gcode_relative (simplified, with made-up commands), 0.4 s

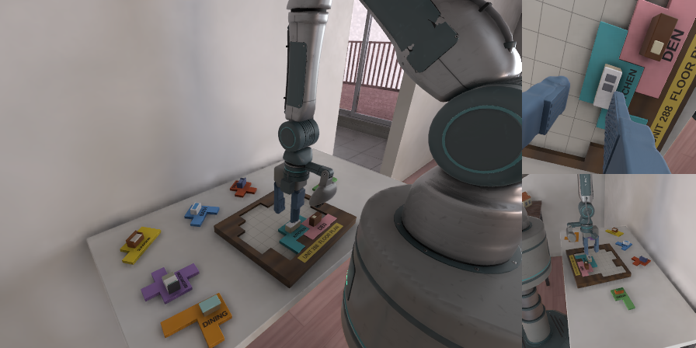R 357 -133 861, 0 0 -100, -97 24 0, 40. Base. Camera 141 442 1331, 43 -77 -48, -87 -49 0

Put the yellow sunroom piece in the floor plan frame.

G91 G1 X86.9 Y56.6 Z0.7 A-0.2 B-0.1 C7.1 S40.2
